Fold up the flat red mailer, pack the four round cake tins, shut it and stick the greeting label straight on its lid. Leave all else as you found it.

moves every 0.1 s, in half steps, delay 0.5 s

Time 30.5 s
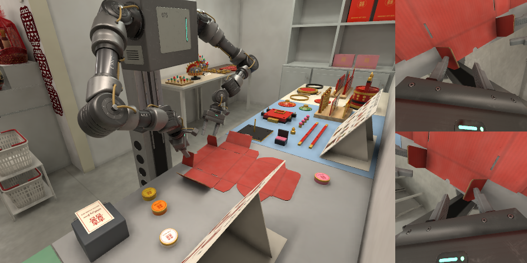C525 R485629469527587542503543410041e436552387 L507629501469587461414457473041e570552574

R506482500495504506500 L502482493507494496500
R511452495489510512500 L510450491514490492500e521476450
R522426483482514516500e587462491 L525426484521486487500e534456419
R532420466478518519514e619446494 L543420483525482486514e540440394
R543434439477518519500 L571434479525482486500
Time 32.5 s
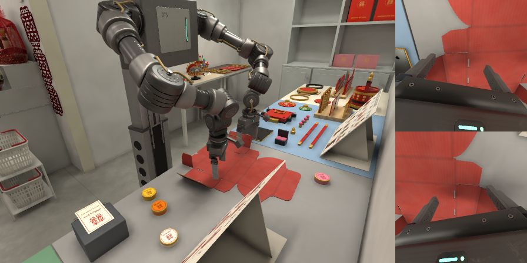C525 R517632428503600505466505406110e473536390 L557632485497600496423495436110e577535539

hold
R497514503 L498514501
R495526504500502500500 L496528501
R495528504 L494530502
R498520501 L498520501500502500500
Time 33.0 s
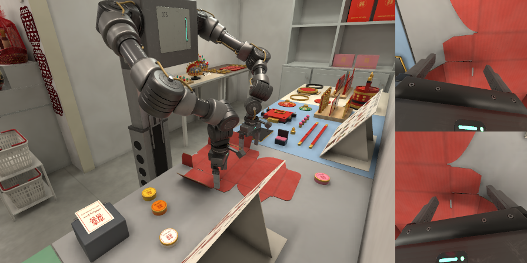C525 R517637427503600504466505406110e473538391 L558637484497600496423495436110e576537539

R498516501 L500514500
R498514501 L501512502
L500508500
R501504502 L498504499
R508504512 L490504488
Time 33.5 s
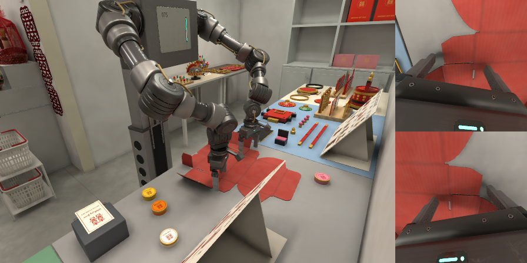C525 R517641427503600504465505407110e472541392 L558641485497600496423495436110e574540538

R514504521 L483502478
R517502522 L483502478
R510502514502500499500
R507500510497498503500 L496498495505500496500
R507496510490498507500 L496496493512500492500
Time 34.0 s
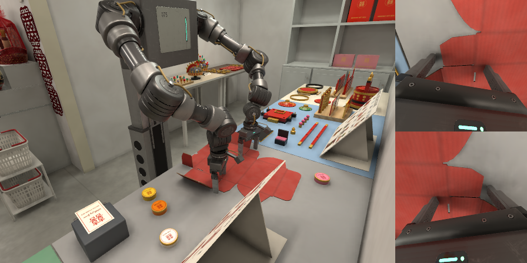C525 R517643427503600503465504407110e473542394 L558643485498600496423496437110e573541537

R507492508484498511500 L495492491517500489500
R507488510484498511500 L495488489514502490500
R511472516502498499500 L492470486498502501500
R514452521521498486500e474474454 L486452481479502514500e540476542
R521440527532498476500 L482440474467502522500e552472570
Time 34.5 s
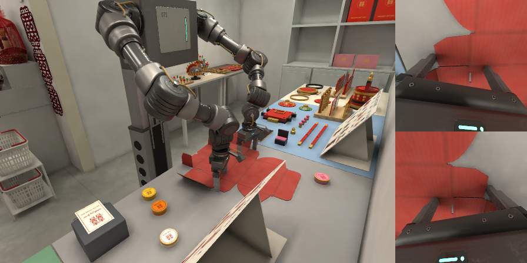C525 R518643429500600500464500407110e478542398 L556643483500600500423500436110e570541531

R519444528534498473500 L480446475464502525500
R505472511536498475500 L491474492464502527500
R490504488538498474500 L506504513464502527500
R479530471536498475500 L519528530464502527500
R478534467534498475500 L522534533466500525500
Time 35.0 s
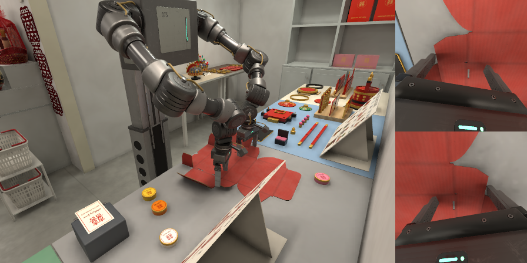C525 R519636431500600500464500407110e477538394 L555636481500600500423500436110e574537534

R492520486529500479500 L510522514471500521500
R510498512522500483496 L492498488477500515496
R530466531514500490500 L482464461486500508500
R539442534505500496474 L480442452495500504474e513480480
R542446538 L478448448e510480464
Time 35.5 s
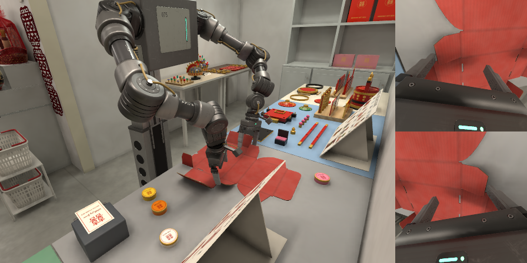C525 R518634429520594528468534411110e454540382 L556634483479594471426466442110e579540559

R536472537500500500470 L478472454500500500468e501492460
R533500534 L477500459e491506461
R529518529500500500470 L480516462500500500470
R526534526 L484534467
R523542520500500500488 L488542472500500500488
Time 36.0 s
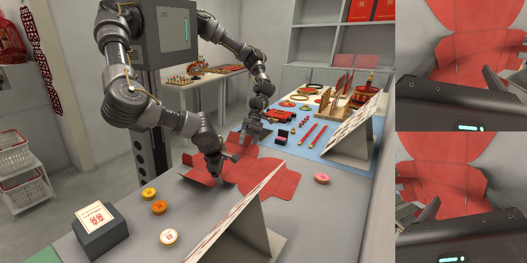C525 R523628433529587541472548417085e453540382 L554628477471587459430452447087e579539560

R518546518e525522528 L489546476
R515542514e520518525 L490542482
R507530510 L493532490
R504516505 L496518495
R502486501492504502500 L499486498505496494500
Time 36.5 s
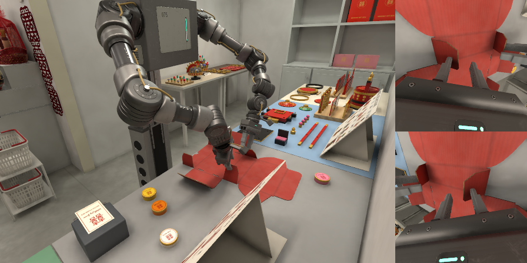C525 R530631441529587541472548417036e461544388 L549631467471587459430452447036e575543550

R503456497485508506506 L505456496512492490506
R508430485481512512500 L516430497516488485500
R514422471477514515529 L532420495520486482529e529442464
R526434446475516514500 L558434493521484479500
R536456423472516512533e554446499 L585456492522484477532
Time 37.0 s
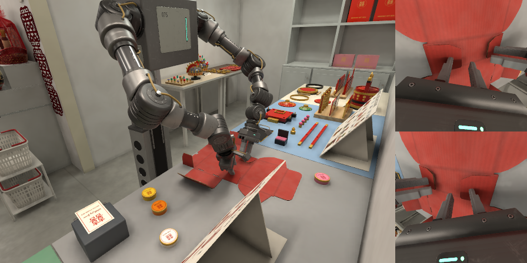C525 R533638443529587540472548417036e464546392 L548638464472587460430452447036e572546546

R540478409470518513500e557452508 L600478491522482477500
R543492406470518513531 L603492490520482477530
R544510410476518509500 L600510487515482481500
R545526418480516504500 L591526484509484483500
R536552439486512502500 L569550486507488488500
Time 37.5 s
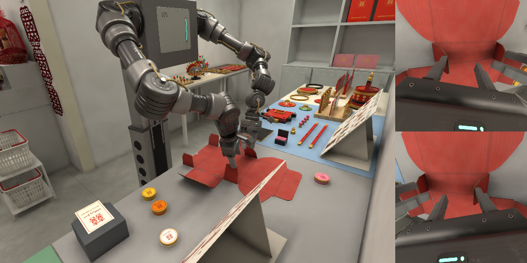C525 R537623436524595520458528414072e474535389 L556623463489595471432472433072e578534538

R524566462492508500500 L543566489504492493500
R511566482 L521566494501496496500
R504552493 L508552498
R500530500 L500530500
hold
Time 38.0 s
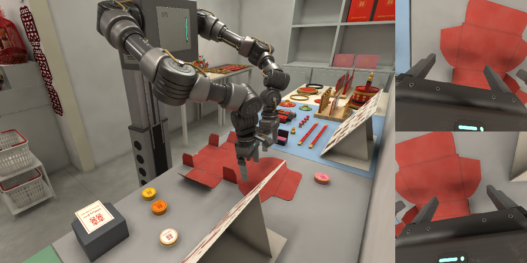C525 R548624414517598497444507417110e484532395 L580624460508598484439492421109e574531525

hold
hold
R504514501 L502514501
R507526502 L507526502
R505528503 L505530503
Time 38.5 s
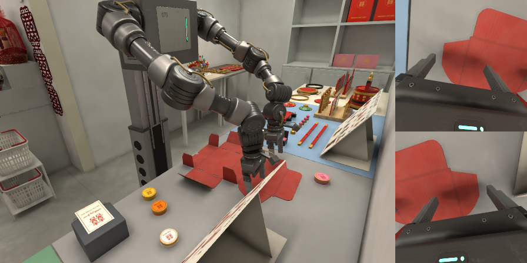C525 R550637410517598494442505418110e486537401 L585637459511598486441495419109e568536521

R502520501 L502520499
R500516500 L500516500
R500512500 L500512500
R500508500
R502504501 L498504499
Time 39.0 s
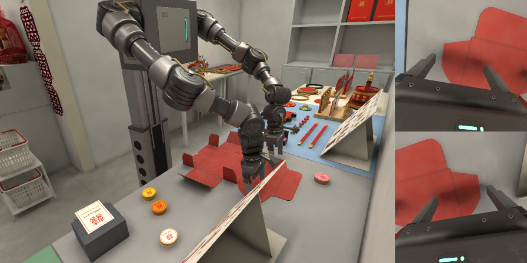C525 R551640410517598494442505418110e488539404 L585640459511598486441495419109e565538519

R510504512500498500500 L490504488
R517504522e518498520 L483504478
R517502522 L483502478
R510502514502500499500 L492502488
R506500507495502504500 L498500492505498496500
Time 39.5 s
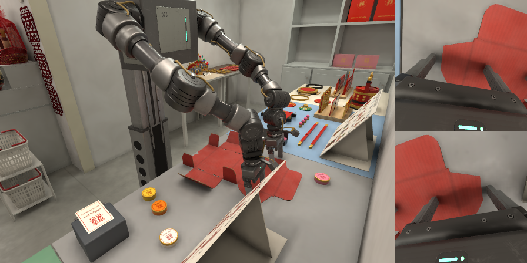C525 R551643410517598494442505418110e488540407 L585643459512598486441495419109e563540518

R507496508488502508500 L498498492512498492500
R509492508484504511500 L497492490516496489500
R509492508486504510500 L497492488514496490500
R510482512500502500500 L494482487502498499500
R511470516514498490500 L490470486486502510500
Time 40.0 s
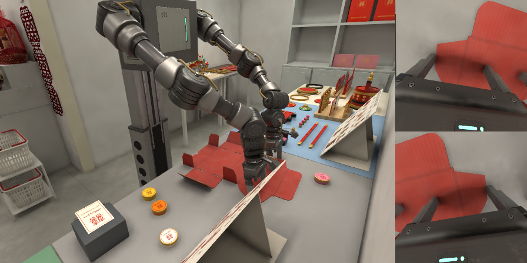C525 R552643413516598492442503418110e492540410 L584643457512598487442497419110e559540513

R512458519526496482500 L487458483474504518500
R514452525531494478500 L480450481469506522500
R509458522534492475500 L483458484465506523500
R497482505534492475500e433500434 L494482502466506525500
R483508486536492475500 L510508520464508527500
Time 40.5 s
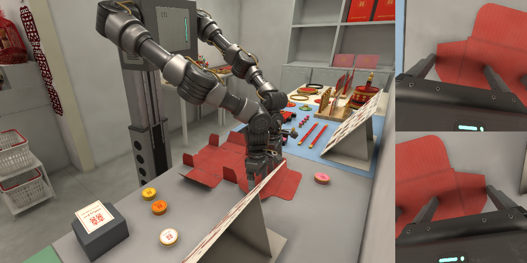C525 R553640413510598484441493419110e495538412 L584640456518598496443507418110e558537510

R477526471536494475500 L520524532466508525500
R481524477532494476500 L516524527469506522500
R496508495523496481500 L502510506474504518500
R511484522516494485496 L482486480481504512496
R517462537505494490500 L473460472488504501500e513488515
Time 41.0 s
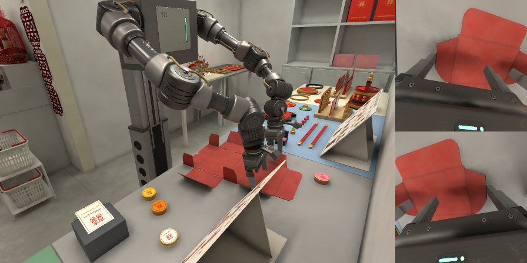C525 R553632415527596510447523418110e479537395 L582632456500596471440476423110e573538532

R518454539498494494474 L468452470493506496474
R522466539496494495500 L469466467494506493500
R523488535496494493470 L474488468496506493460
R522508531496494493500 L478506469496506493460
R518522526494496493470 L481522472496506493460
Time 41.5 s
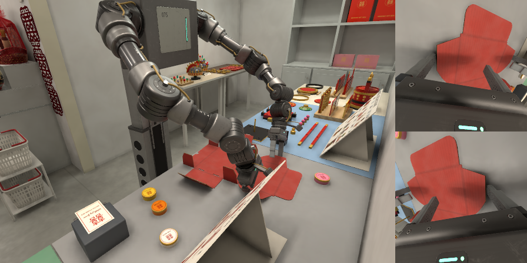C525 R552634414541586531457548423110e470540390 L583634457484586451442452434110e574541541

R516532518494496493500 L486534479496506493460
R515536514494496495488 L486538481496506495460
R512536513 L489536484497502497463
R510530514 L491530484
R505524509 L495524491
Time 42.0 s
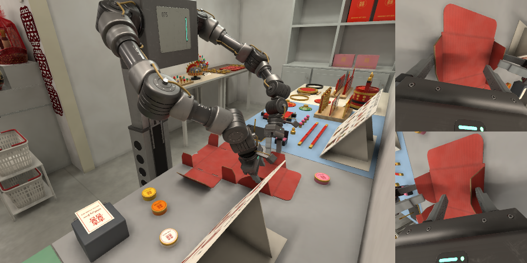C525 R556630422544585530464547420055e472541393 L577630450487585448436453439094e573541539

R503500503498500501500e508494500 L497502497504502499500
R502468499493498504500 L502466501509506495500
R497442503488496510500 L503434510514512492500
R480438516485496513500 L493420525516516491500e548438515
R461450530485494513500 L479426542516522489500
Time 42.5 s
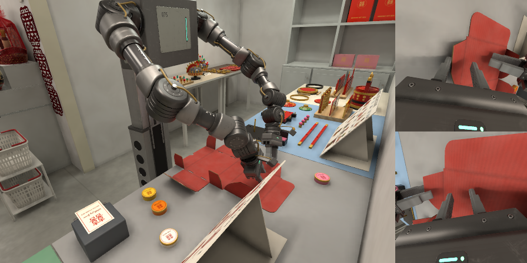C525 R560638426546584528467546418036e476546399 L574638446488584446433453442035e567546533

R446470543485492513500 L468444555511530488500
R437492548485490513500e500492494 L462468561509534489500
R436502550485490513500e505498503 L459482564507536489500
R438506550485490513506e509502508 L457490565507538489516
R434506553483490513500e513506515 L455492567507538489500
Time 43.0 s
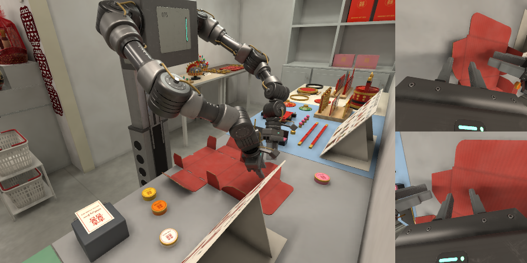C525 R558628428540589522466537413036e477538394 L573626448489589456426463444035e576535535

R436506550483492511519e516508520 L456492563505538490529
R436506552484492511500e520510525 L454492564505536490500
R436510552485490513513 L450494563507536489523
R438516552485490513500 L449494561507536489500
R440524551485490513500 L446494558507538489512
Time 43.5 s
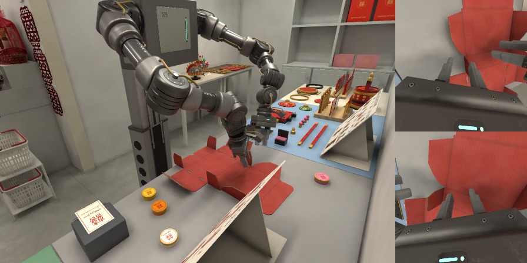C525 R542627440529595512470521407036e478538394 L563619464486593466409475467035e582529544

R442530551485492513500 L443496554505538490500e503490497
R449530546486494510500 L440498551505538490500
R458530540488494508500 L438498552507538489500
R473524529491496505503 L437500548507536489500
R486514515 L436500546507536489500
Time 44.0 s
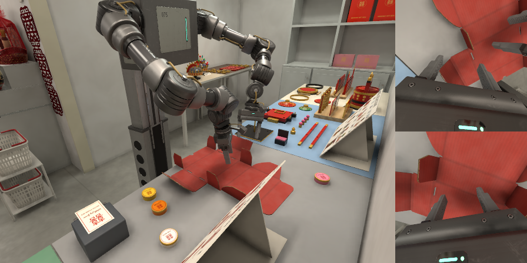C525 R526630452519598501477505403067e483542403 L551618479486596475401485496085e584527549

L436502546507536489500
L436502544505536490500
L436506544505536490500e476514449
L436514546505532490500
L449524538504526493500
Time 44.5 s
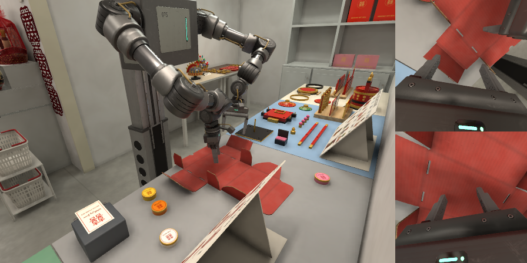C525 R516636462512599492481494402068e487548414 L536617492489598484404493528090e583527544

L466534527
L483532513501504498500
L493520506
hold
hold
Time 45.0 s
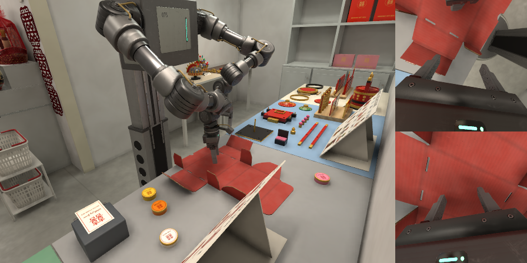C525 R516637462512599491481494402070e487548413 L520619504494599492417500555090e577532534

hold
hold
hold
B500500490
B500500473
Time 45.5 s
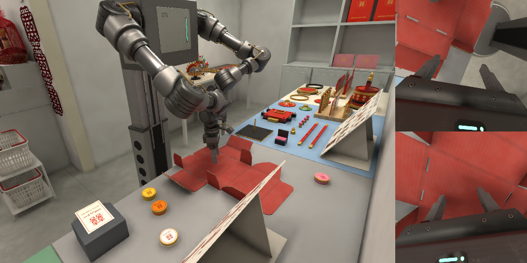C525 R516637462512599491481494402070e487548413 L517624506495600493419501558090e575536534

B500500456
R497500497 B500500445
B500500445
B500500454
B500500472
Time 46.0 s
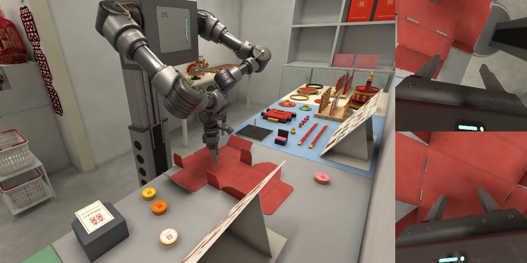C525 R514637460511599491478494403070e483548412 L517624504495600493421501561090e575536530

hold
hold
hold
R502500499
hold
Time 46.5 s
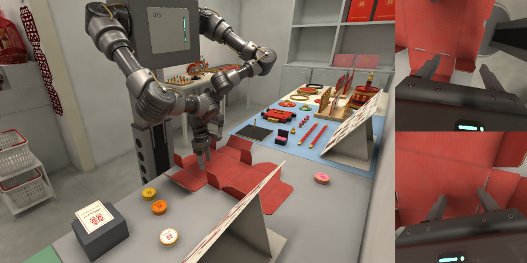C525 R501637449510599489462494408070e463548408 L512624492494600494432500574090e574536508

hold
hold
hold
R508508519500498500500 L519488488499486504500
R514516533501496502500 L538476474498470507500
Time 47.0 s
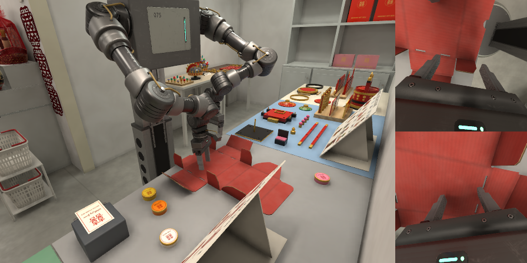C525 R502637450510599489462494408070e464548408 L512624492494600494432500573090e575536508

R512522534501496502500 L552472466497460509500
R508522521500496500500 L553478468497460509500
R503520510 L552484466497460509500
R501518504 L551488462497460509520
R500520500 L550492458497462509500
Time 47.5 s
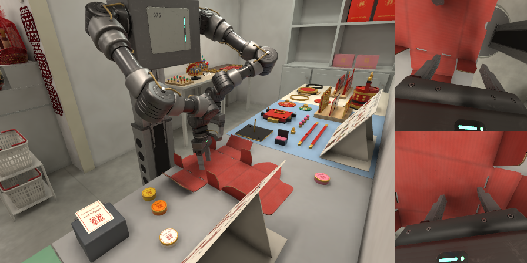C525 R503638453510599490463494407070e466550411 L516622490492599492425499567090e578534511

R500520500 L552496457497460509500e522484533
R500520500 L553500459497460509500
R499520498 L555500459497462509500
L556500458497462509500
L554498457497460509500
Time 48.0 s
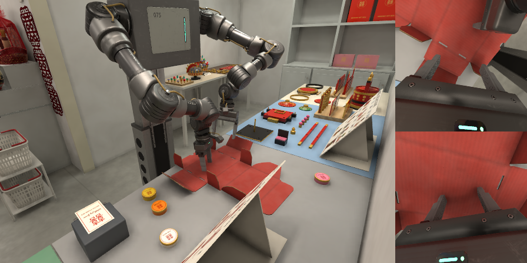C525 R505642456510599490465494407070e466552414 L529618481488598486407494537097e587529522

L554498457497460511500
L554498457497460509500
L556500458497460509500
L555500459497460509500e502500508
L554502457497460509500e501500504
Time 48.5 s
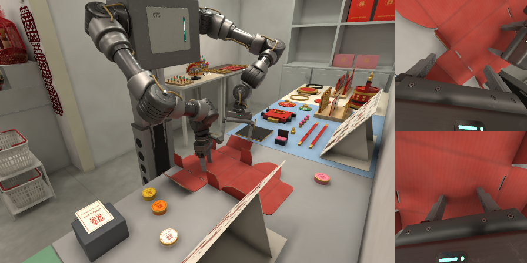C525 R505643456511599492465496406070e465552413 L542618471486597479401487504110e590527528

L553504455495462512500e500500500
L554510451494464516500
L557514448493466519500
L559522445492468521500
L556532448492470521500
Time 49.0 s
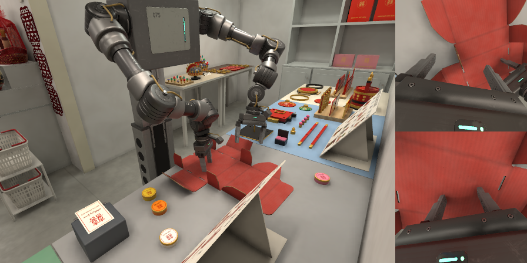C525 R505643456511599492465497406070e465552413 L555617460486595471407478471110e590527531

L547552455492476517500
L535568463495484510500
L521570479
L507558489499498502500
L489532484495502506500
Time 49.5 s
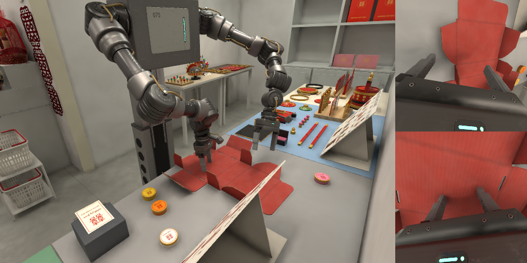C525 R505643456511599492465497406070e465552413 L568622447481590462424462447110e588531529

L474504474490502509496
L467474472489504505500e505494503
L466456477491504498474
L468460476494506493500
L471480473496506493469
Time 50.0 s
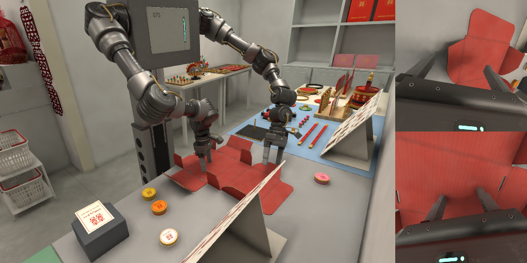C525 R505643456511599492465497406070e465552413 L572636441478588457431455444110e580540522

L473502472496506495500
L478518473494506495470
L484532480494506495500
L489538483494506495488
L492540486
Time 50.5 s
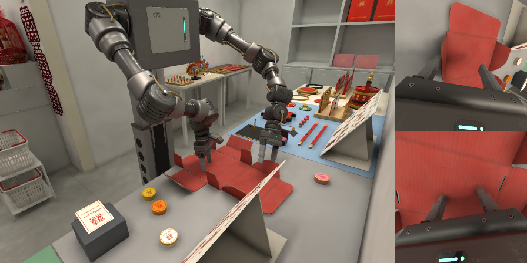C525 R505643456511599492465496406070e465552413 L564628435477585452428452449070e581538522

L490538488499500498500
L493530492
L496520495
L499512498
L502502499
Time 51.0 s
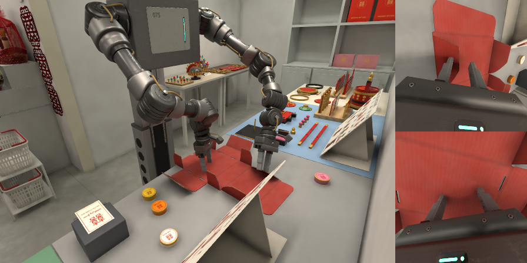C525 R505643456511599492465496406070e465552413 L560635430478584450424453455036e576543518

L504476499505504496500
L505448503510510493500e530454489
L503424516514516490500e542436494
L496422535515520487500e545434505
L486438552511526486500e542446517
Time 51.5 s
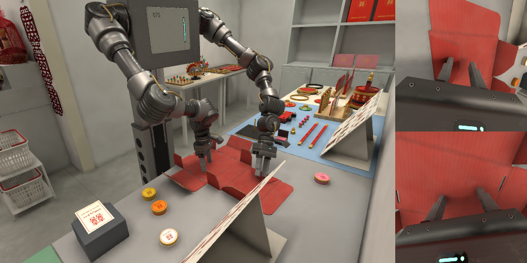C525 R505643456511599492465496406070e465552413 L559638429479584450424454454036e573545516

L479460563507532488500
L475478570505536488500
L473486571505538490515
L471490571505538488500
L470492569505536488529
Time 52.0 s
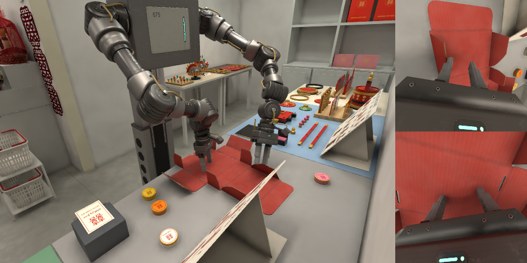C525 R505643456511599492465497406070e465552413 L557623435481590461414466462036e582532516

L468494570505536488500
L468494570505538490519e512482513
L464496567505538490500e510484505
L461496566505538488511e507488502
L457498565505536488500e501494498
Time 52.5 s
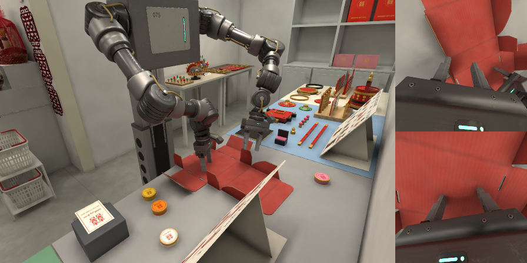C525 R505643456511599492465496406070e465552413 L550619453481594470403477490060e588527524

L456498561505536488500
L451500560505536490500
L450500557505538490500
L448502557505538488500
L447502555505538488500
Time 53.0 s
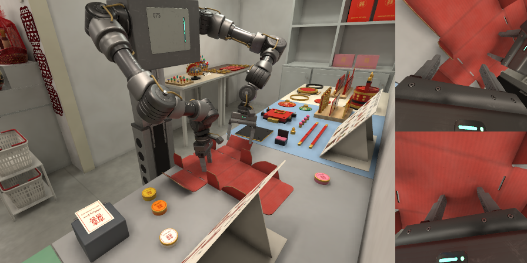C525 R505643456511599492465497406070e465552413 L540617470483596480403487521090e590524526

L448502557505536488500e474514455
L447504555503536489500e468514449
L449512555503534491500
L455522551503528491500
L466532539505518494500
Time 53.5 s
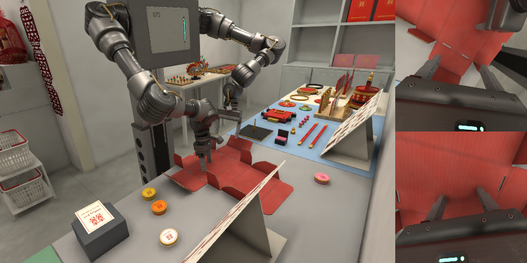C525 R505643456511599492465496406070e465552413 L527617485488599489414495551090e587526520

L480536523
L494526508
hold
hold
hold
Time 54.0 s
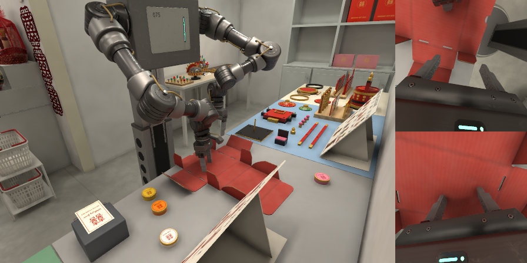C525 R505643456511599492465497406070e465552413 L514621498494600493430500571090e578533510

hold
hold
L504502499
hold
L504502499
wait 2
